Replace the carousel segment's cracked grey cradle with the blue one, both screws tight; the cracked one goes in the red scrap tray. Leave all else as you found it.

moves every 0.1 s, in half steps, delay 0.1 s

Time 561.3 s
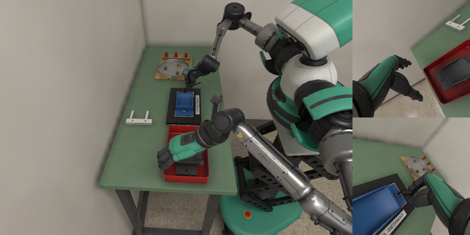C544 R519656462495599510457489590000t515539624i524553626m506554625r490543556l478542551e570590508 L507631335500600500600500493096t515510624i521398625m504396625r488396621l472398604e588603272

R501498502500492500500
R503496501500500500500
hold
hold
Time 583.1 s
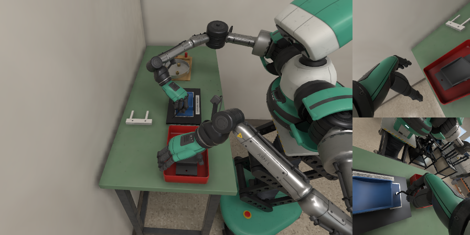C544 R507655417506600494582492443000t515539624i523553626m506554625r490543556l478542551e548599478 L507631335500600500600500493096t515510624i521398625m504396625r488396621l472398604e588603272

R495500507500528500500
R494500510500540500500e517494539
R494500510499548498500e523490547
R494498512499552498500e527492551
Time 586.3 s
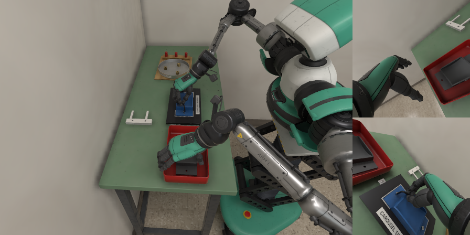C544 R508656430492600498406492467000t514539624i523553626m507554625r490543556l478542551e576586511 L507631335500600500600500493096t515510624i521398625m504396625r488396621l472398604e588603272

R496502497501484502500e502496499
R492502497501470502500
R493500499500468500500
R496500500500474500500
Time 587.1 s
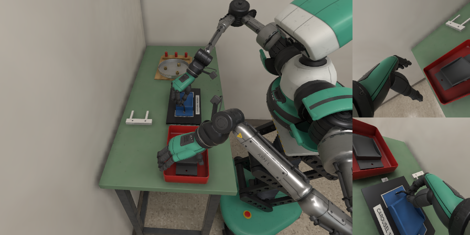C544 R507656429493600497413492452000t514539624i523553626m507554625r490543556l478542551e577587512 L507631335500600500600500493096t515510624i521398625m504396625r488396621l472398604e588603272

R507500501500522500500
R502500499
R500500500500502500500
R500500500
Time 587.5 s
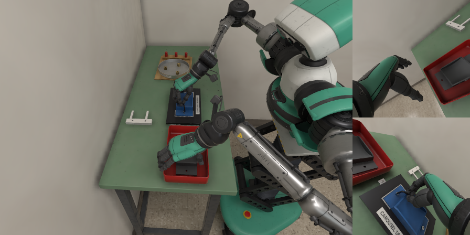C544 R508656430492600498406492467000t515539624i523553626m507554625r490543556l478542551e576588511 L507631335500600500600500493096t515510624i521398625m504396625r488396621l472398604e588603272

hold
hold
R505500502500518500500t503515494
R510500502498540501500
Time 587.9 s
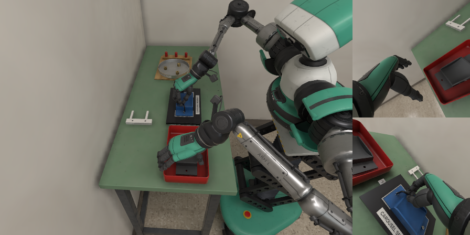C544 R508656430492600498406492467000t515538624i523553626m507554625r490543556l478542551e576588511 L507631335500600500600500493096t515510624i521398625m504396625r488396621l472398604e588603272

R516500501497564499500e465490470
R520500499496580497500e449480449
R521500497497588499500e437482435
R521500492497592499500e432486420
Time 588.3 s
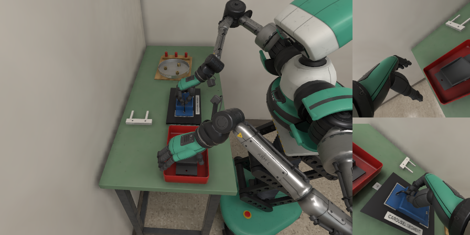C544 R511656430492600499401492510000t515538624i523553626m507554625r490543556l478542551e569586506 L507631335500600500600500493096t515510624i521398625m504396625r488396621l472398604e588603272

R519500489498592501500e431496413
R517502485500590500500e437504406
R514500482501590497500e448490401
R513500480501588497500e466468397
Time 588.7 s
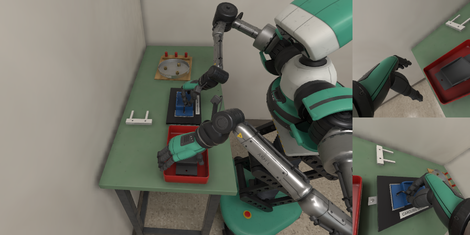C544 R515656428491600503429492570000t515538624i523553626m507554625r490543556l478542551e556585489 L507631335500600500600500493096t515510624i521398625m504396625r488396621l472398604e588603272

R509500482501574497500e481458411
R506500486501554497500e492466433
R504500494501528497500e497484466
hold
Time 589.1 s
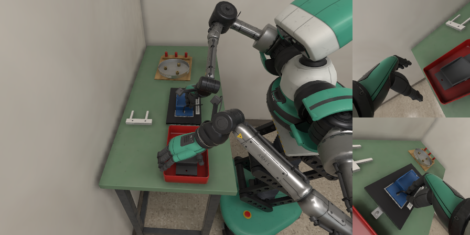C544 R517656425495600507475492596000t515538624i523553626m507554625r490543556l478542551e551578471 L507632335500600500600500493096t515510624i521398625m504396625r488396621l472398604e588603272

R501500502
hold
hold
hold
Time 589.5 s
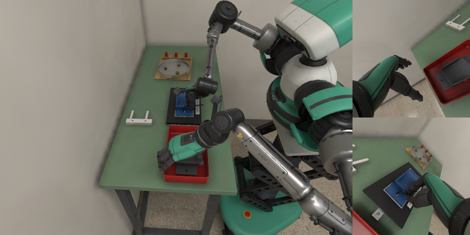C544 R517656425496600507478492597000t515538624i523553626m507554625r490543556l478542551e551577469 L507631335500600500600500493096t515510624i521398625m504396625r488396621l472398604e588603272

Re504490498
R501498502
R502494499e507480492
R502492499e509476491
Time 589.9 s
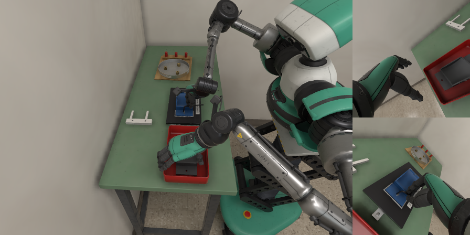C544 R517656425496600507478492597000t515538624i523553626m507554625r490543556l478542551e551576469 L507631335500600500600500493096t515510624i521398625m504396625r488396621l472398604e588603272

R500490500
R501488502500498500500
R499490507500480500500
R497492512500454500500
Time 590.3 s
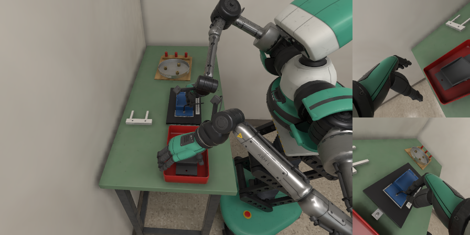C544 R518654425496600507478492597000t515538624i523553626m507553625r490543556l478542551e552573468 L507631335500600500600500493096t515510624i521398625m504396625r488396621l472398604e588603272

R492492520501422502500
R486494522499398503500
R484494521498388501500
R479494517501384502500e573516623
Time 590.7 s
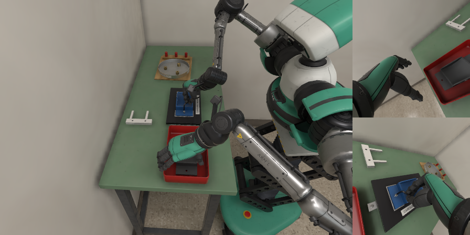C544 R515653428493600504432492573000t515538624i523553626m507553625r490543556l478542551e559570482 L507631335500600500600500493096t515510624i521398625m504396625r488396621l472398604e588603272

R477494511501382502500e582524614
R476494505499386503500e578534596
R479494499499402503500e559530567
R483496497499420503500e535520536
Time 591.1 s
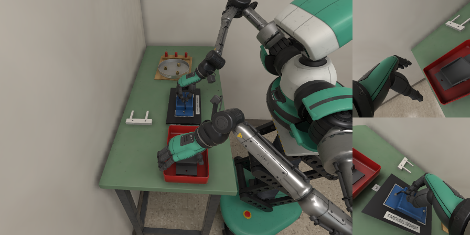C544 R511652430493600498400493496000t515538624i523553626m507553625r490543556l478542551e575575505 L507631335500600500600500493096t515510624i521398625m504396625r488396621l472398604e588603272

R483498497498428501500e519510517
R484498494498432501500e507510510
R485498492498436501500e493538512
R487496491498440501500e486564518
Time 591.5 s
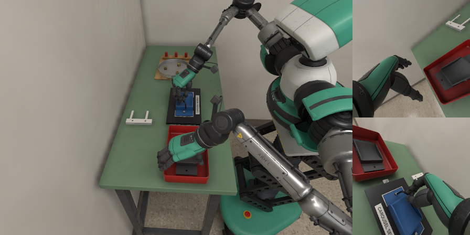C544 R508652429495600495418493443000t515538624i523553626m507553625r490543556l478542551e579577510 L507631335500600500600500493096t515510624i521398625m504396625r488396621l472398604e588603272

R488498493498438501500e477580513
R490500489498428501500e466588499
R492500484498418501500e453584481
R495498480500408500500e436562455
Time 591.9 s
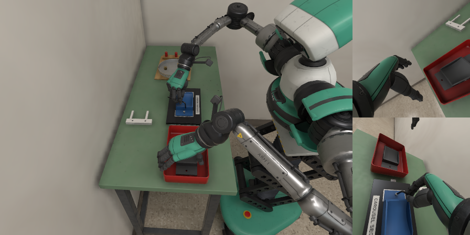C544 R506652427499600493454493411000t515538624i523553626m507553625r490543556l478542551e574593511 L507631335500600500600500493096t515510624i521398625m504396625r488396621l472398604e588603272

R499500476500396500500e421538429
R504500471500386500500e419522410
R510500471498384501500e421512396
R516502474501384502500e431504389
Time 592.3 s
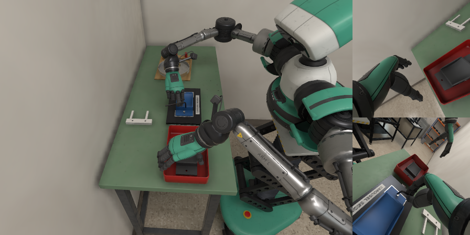C544 R506651422505600493528492404000t515538624i523553626m507553625r490543556l478542551e559603498 L507631335500600500600500493096t515510624i521398625m504396625r488396621l472398604e588603272

R522502481503382501500e444492385
R523500484503392501500e458486396
R520498490503420501500e477488429
R512500497504452503500t501515495i499492497
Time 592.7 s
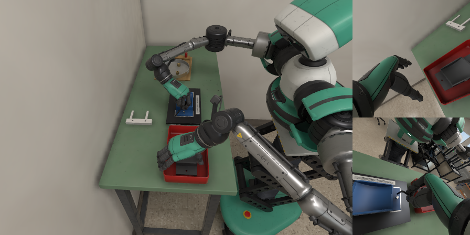C544 R510652418509600497590491457000t515538624i523553626m507553625r490543556l478542551e547603476 L506631335500600500600500493096t515510624i521398625m504396625r488396621l472398604e588603272

R503500501504478503500
hold
hold
hold
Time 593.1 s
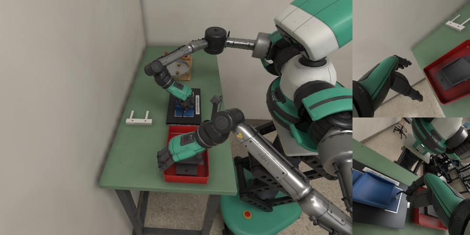C544 R511652417509600500597492478000t515538624i524553626m507553625r490543556l478542551e545602471 L507631335500600500600500493096t515510624i521398625m504396625r488396621l472398604e588603272

R502498499
hold
hold
hold
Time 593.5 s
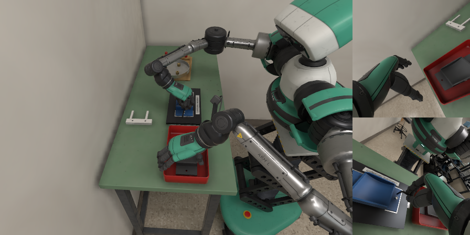C544 R511651417508600501597492478000t515538624i524553626m507553625r490543556l478542551e545602471 L507631335500600500600500493096t515510624i521398625m504396625r488396621l472398604e588603272

R495510498495502498500
R489518496488504497500
R489516496489504496500
R493508499494502496500
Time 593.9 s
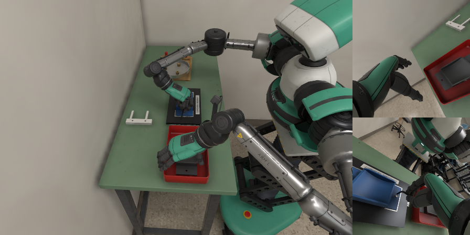C544 R510654416510599495597489476000t515538624i524553626m507553625r490543556l478542551e545604471 L507631335500600500600500493096t515510624i521398625m504396625r488396621l472398604e588603272

R499502498497500499500
hold
hold
hold
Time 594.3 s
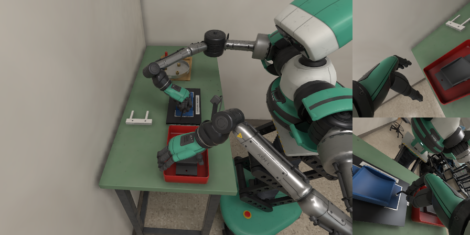C544 R510655416511599493596488476000t515538624i524553626m507553625r490543556l478542551e545605470 L507631335500600500600500493096t515510624i521398625m504396625r488396621l472398604e588603272

hold
hold
R500500500
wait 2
Rt502516495
hold
R499500498
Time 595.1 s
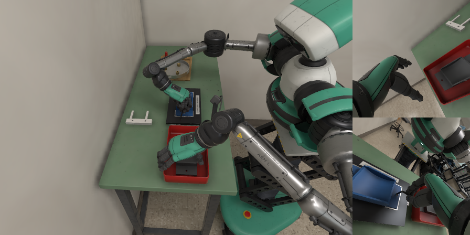C544 R509655416511599493596488476000t515538624i524553626m507553625r490543556l478542551e545605470 L507631335500600500600500493096t515510624i521398625m504396625r488396621l472398604e588603272

R499502498
R502502499
R502502499
R502502499500496500500
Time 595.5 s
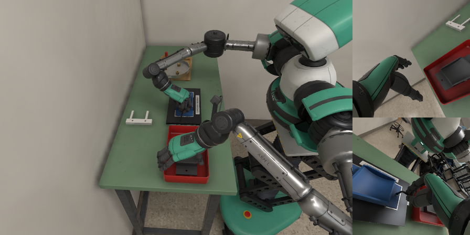C544 R509655416511599493596488476000t515538625i524553626m507554625r490543556l478542551e545605470 L507631335500600500600500493096t515510624i521398625m504396625r488396621l472398604e588603272

R502502499500492500500
R500502500500500500500
R500502500500508500500
R503500501500496500500
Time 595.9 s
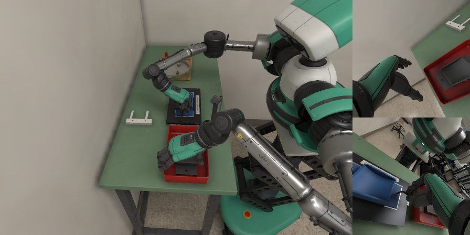C544 R509655415511599494597488477000t515538625i524553626m507554625r490543556l478542551e545605469 L507631335500600500600500493096t515510624i521398625m504396625r488396621l472398604e588603272

R504500500500482500500
R500502500500498500500
R496504502500518500500e506498517
R500502504500506500500
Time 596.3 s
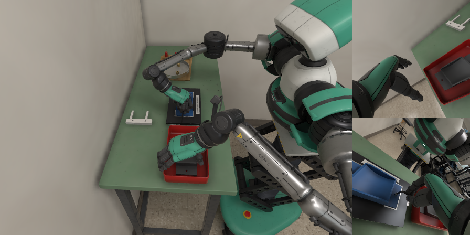C544 R509656415511599494597488479000t515538625i524553626m507554625r490543556l478542551e545606468 L507631335500600500600500493096t515510624i521398625m504396625r488396621l472398604e588603272

R504502503500486500500t503516494
R501502502500494500500
R497502504500512500500
R495502504499522498500
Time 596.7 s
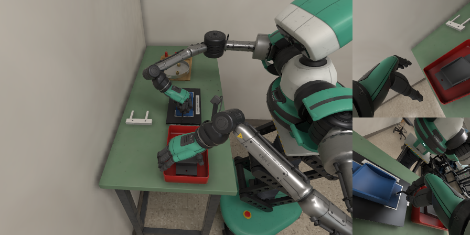C544 R509656415511599494597488479000t515538624i524553626m507554625r490543556l478542551e545605468 L507631335500600500600500493096t515510624i521398625m504396625r488396621l472398604e588603272

R495502504499526498500
R498500505500518500500
hold
hold
